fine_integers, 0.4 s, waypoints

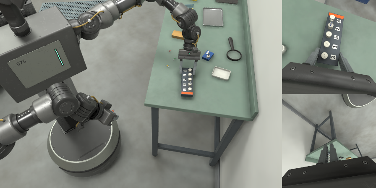R 465 147 1002, -6 50 -87, -96 -25 -8, 7. L 367 637 846, 44 -39 -81, -66 -76 0, 60. Camera 938 11 1811, -50 29 -81, 55 83 -5
46478,14737,100159,-21712,16405,5075,746,36690,63668,84640,26217,-9767,8465,5976

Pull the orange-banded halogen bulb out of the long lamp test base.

46446,14671,100256,-20603,18078,5524,0,36652,63483,83788,26223,-9800,8584,7977
